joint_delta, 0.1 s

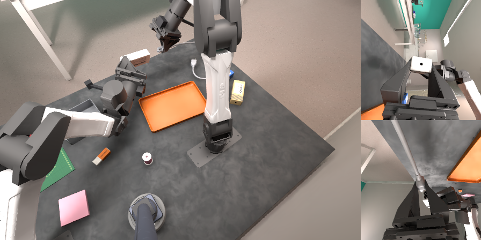R joints -16 22 79 75 57 -106, 459 -359 123, 21 50 -84, -98 4 -21, 19. L joints 58 46 102 -61 104 -104, 456 -184 132, 71 -70 5, -19 -13 97, 45. Camera -104 -39 630, 43 -30 -85, -57 -82 0

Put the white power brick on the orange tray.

R502500500500499501490 L500500500500500500490
